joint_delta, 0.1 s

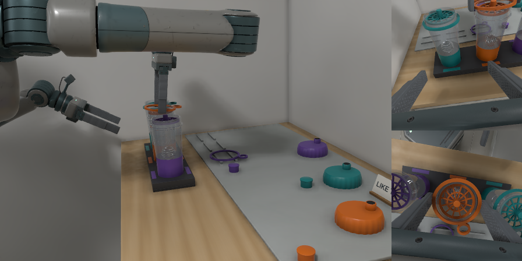R joints 78 58 -75 118 -87 94 -61, 506 -288 200, -7 10 -99, 85 52 0, 99. L joints 40 26 -65 124 29 -55 23, 528 -105 132, 43 -75 -50, -87 -50 0, 128. Torso joints 794. Base. Camera -540 -792 427, 90 34 -26, 33 -94 -7

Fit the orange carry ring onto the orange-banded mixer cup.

R497492487522458504526496 B500500500
